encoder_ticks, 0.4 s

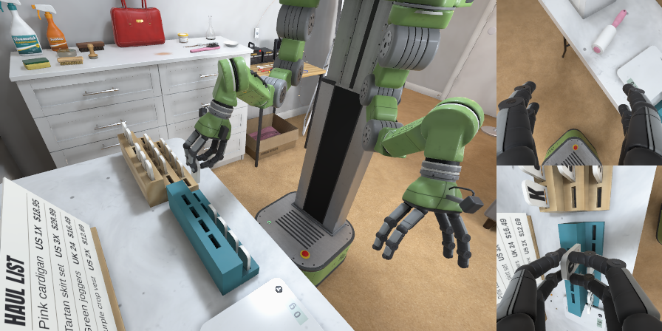R joints -24 5 63 54 34 -127 -109, 602 -19 171, 39 -4 -92, -92 10 -39, 3, tips 18 -26 148, 18 -7 134, -18 -8 134, -18 -27 148. L joints 41 -26 75 83 134 129 -128, 421 490 187, 36 31 -88, 74 -67 8, 126, tips 18 74 147, 18 -74 147, -18 -74 147, -18 74 147. Torso joints 622. Base. Camera 895 496 611, -54 -59 -60, -77 64 6
1776,2103,2769,2660,2430,608,803,3,18,-26,148,18,-7,134,-18,-8,134,-18,-27,148,2513,1747,2902,2991,3573,3517,592,126,18,74,147,18,-74,147,-18,-74,147,-18,74,147,622,0,0,2048

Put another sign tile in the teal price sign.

1741,2105,2741,2659,2396,649,810,0,18,-22,148,18,-9,132,-18,-10,132,-18,-23,147,2513,1747,2902,2991,3573,3517,592,126,18,74,147,18,-74,147,-18,-74,147,-18,74,147,622,0,0,2048
